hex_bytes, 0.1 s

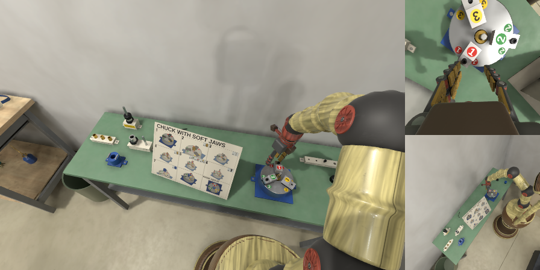R 354 805 434, 0 100 0, -88 0 -48, 57. Base. Camera 922, 0 81 59, 100 0 0

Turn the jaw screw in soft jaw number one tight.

8B680C7F080D7FC819916800800800
